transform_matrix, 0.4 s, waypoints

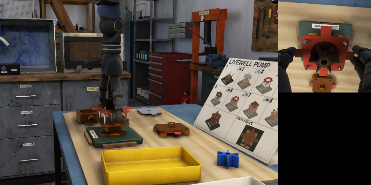R 566 22 110, 1 0 -100, 19 98 0, 138, tips 0 -82 178, 15 79 179, -15 79 179. Base. Camera 152 -927 331, 47 87 -16, 88 -47 1
matrix: -0.982 0.189 0.007 0.566 0.189 0.982 0.000 0.022 -0.006 0.002 -1.000 0.110; gripper: 0.138; thumb: 0.000 -0.082 0.178; index: 0.015 0.079 0.179; middle: -0.015 0.079 0.179
base: 0.000 0.000 0.000

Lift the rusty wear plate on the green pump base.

matrix: -0.982 0.186 0.007 0.566 0.186 0.982 -0.002 0.022 -0.008 -0.001 -1.000 0.133; gripper: 0.123; thumb: 0.000 -0.073 0.180; index: 0.015 0.074 0.180; middle: -0.015 0.074 0.180
